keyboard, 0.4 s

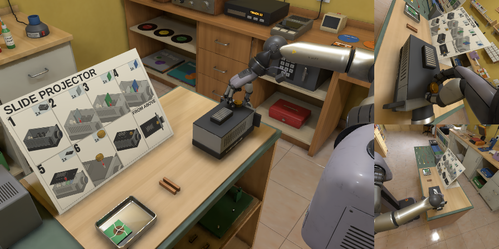R 161 566 836, 1 100 0, -100 1 -9, 25, tips 13 20 104, 20 57 105, 5 58 105, -8 36 47. Base. Camera 1483, 0 62 79, 100 0 0

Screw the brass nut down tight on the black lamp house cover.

> r1 w1 q47 z11 thumb 0 -3 0 index 0 6 0 middle 0 4 0 ring 0 -1 4
